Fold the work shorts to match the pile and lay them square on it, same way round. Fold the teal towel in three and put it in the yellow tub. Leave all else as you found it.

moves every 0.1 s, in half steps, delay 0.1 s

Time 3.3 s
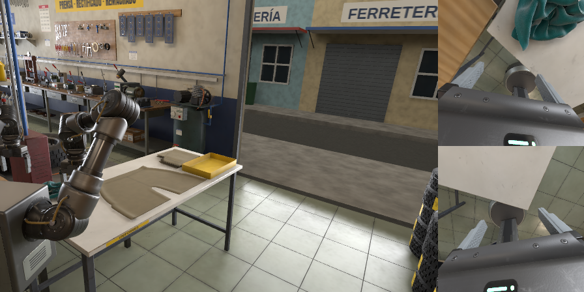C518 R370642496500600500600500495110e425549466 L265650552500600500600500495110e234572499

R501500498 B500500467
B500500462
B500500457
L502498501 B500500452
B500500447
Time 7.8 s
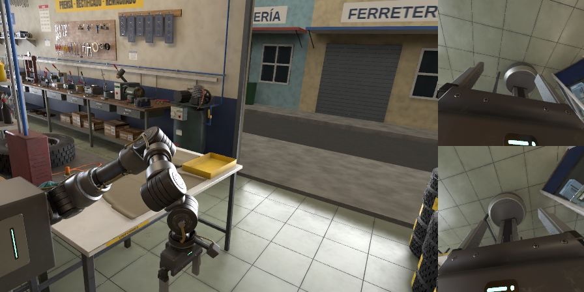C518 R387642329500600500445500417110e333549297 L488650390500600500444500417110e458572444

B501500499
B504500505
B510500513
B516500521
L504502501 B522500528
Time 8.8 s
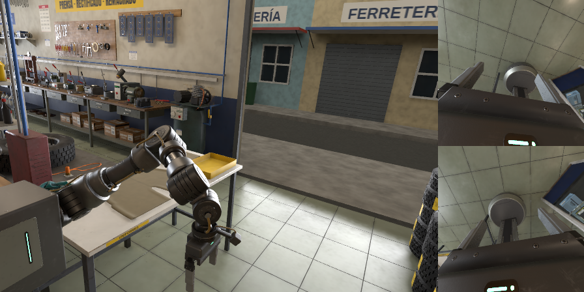C518 R414642330500600500458500409110e371549289 L505650406500600500458500409110e468572457

R503500502 L500502503 B552503564
B556504570
B559504573
B562505577
B565505581
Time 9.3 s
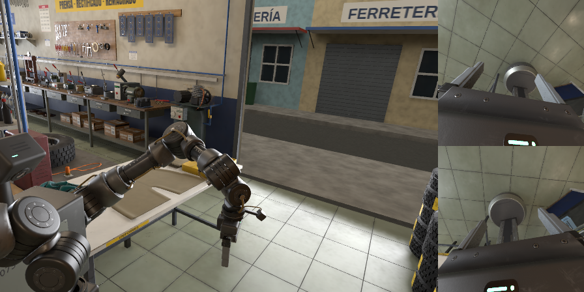C518 R456642339500600500481500402110e425549290 L525650435500600500481500402110e477572477

B567505583
L500500503 B570506585
B571506588
B571506588
B572506588
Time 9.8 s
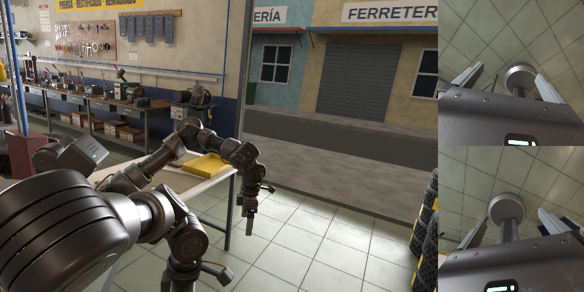C518 R503642365500600500512500401110e489549310 L539650478500600500512500401110e481572503

B572506589
B570506586
B570506587
B568506584
B566506580
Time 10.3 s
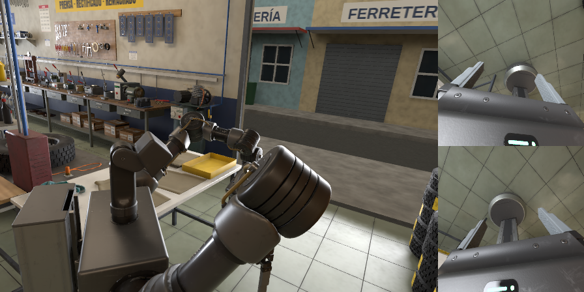C518 R540642406500600500543500410110e545549349 L540650524500600500542500409110e477572530

B564505578
B560505573
B557505569
B554504567
B550504560
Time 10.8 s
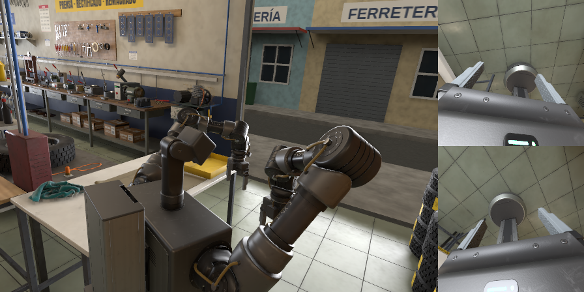C518 R561642449500600500566500425110e580549394 L528650563500600500566500425110e466572550

R500500500 B544503554
B541503548
L500498497 B536502540
B530502534
L501500498 B524502526
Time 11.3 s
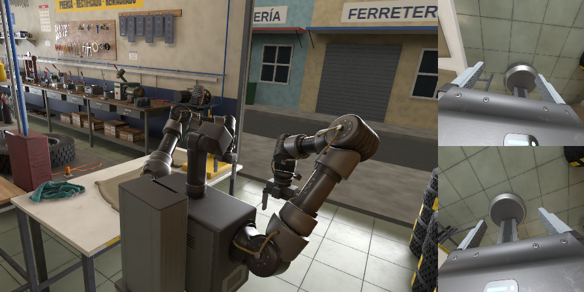C518 R568642482500600500579500438110e596549428 L515650587500600500579500438110e457572562

B519501520
R499498494 L499496494 B513501513
L502498497 B507501506
B504501504
B509501502
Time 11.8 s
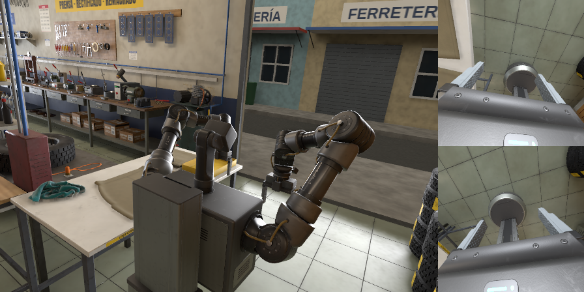C518 R570642492500600500582500443110e600549438 L511650594500600500582500443110e455572566

L500500500 B520501502
B533501499
B544501494
B552500491
B560500491
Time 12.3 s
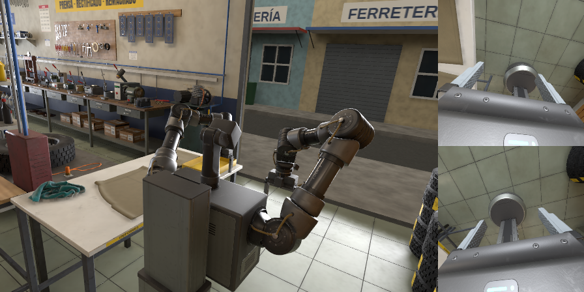C518 R577642506500600500583500445110e610549455 L515650607500600500583500445110e462572580

B565499491
B570499493
B570498493
B569498495
B565498496
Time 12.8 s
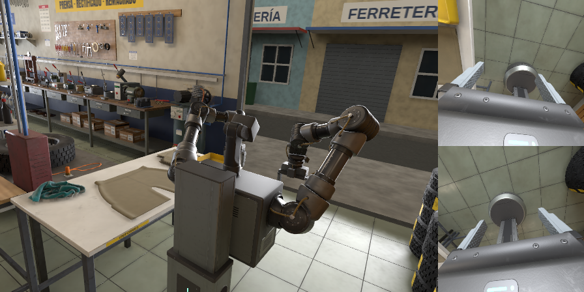C518 R597642534500600500583500444110e630549483 L536650636500600500583500444110e483572609

B560498499
B553498499
B545498500
B535498502
B523499503
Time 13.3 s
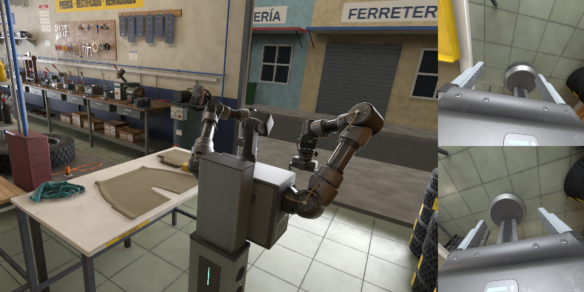C518 R613642556500600500582500443110e644549503 L553651658500600500582500443110e499572630

B511499503
hold
hold
hold
hold
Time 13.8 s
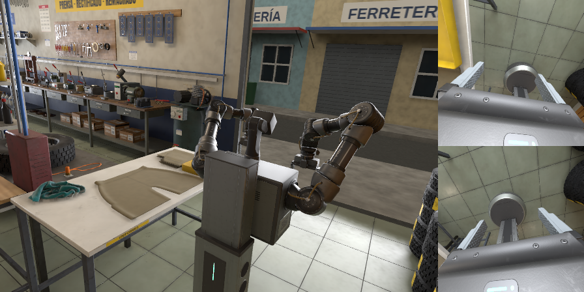C518 R614642559500600500583500444110e646549506 L554650661500600500583500444110e499572632

hold
hold
hold
hold
hold
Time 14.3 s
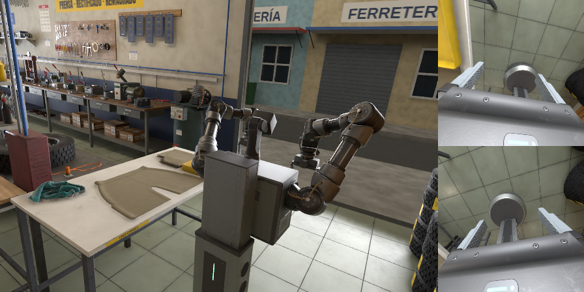C518 R614642560500600500583500444110e646549506 L554650661500600500582500443110e499572632

hold
R500496500 L500496500 B500500500
R500484500e500486500 L500484500e500486500
R500468500e500468500 L500468500e500468500
R500452500e500454500 L500452500e500452500
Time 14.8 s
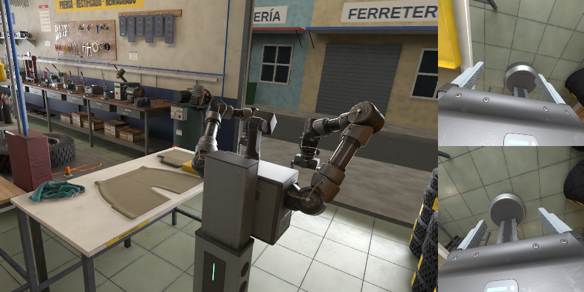C518 R615640560500600500583500444110e646546506 L554648662500600500582500443110e499570632

R498448499e498450499 L498446499e500448500
R498450499e500452500 L498450499e500452500
R500464500e500458503 L500464500e499460502
R500482500e502476504 L500482500e500478503
hold
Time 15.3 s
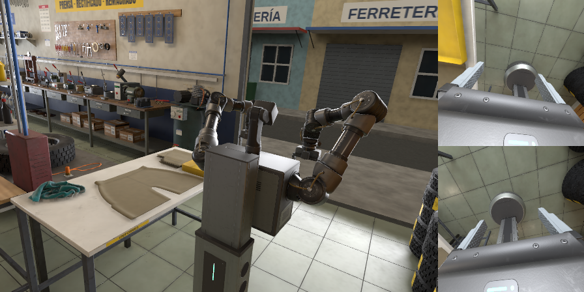C518 R615630560500600500583500444110e646536506 L554638661500600500582500443110e499560632

hold
hold
hold
hold
B504500505
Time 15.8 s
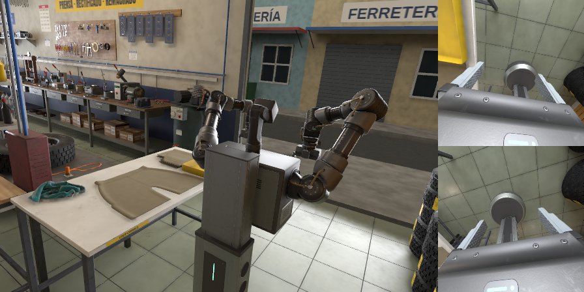C518 R614630560500600500583500444110e646536506 L554638661500600500582500443110e499560632

B511500512
B520500522
B528501532
L501504506 B536501541
R499500504 B543502548
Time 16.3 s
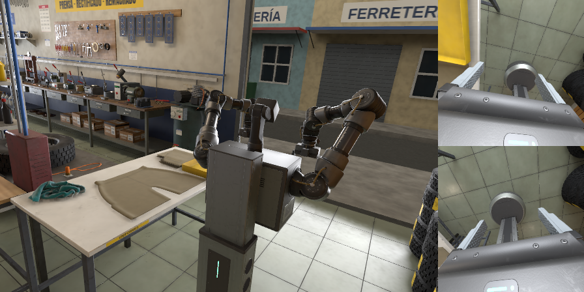C518 R616630572500600500586500449110e651536524 L549637669500600500586500449110e495560638

L498502503 B549503553
B555503561
R499500504 B560504564
B565505570
B569505575
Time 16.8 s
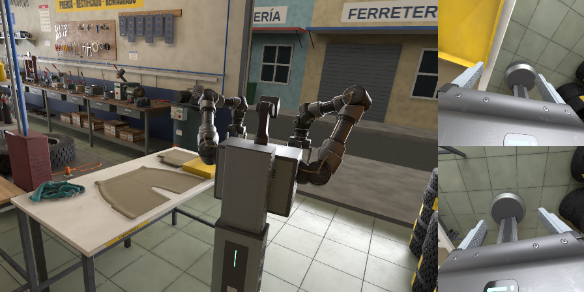C518 R614629610500600500594500467110e658536574 L529637693500600500594500467110e481560652

L495502504 B572506574
B575506578
B577506580
B576506578
R497500500 B575506578
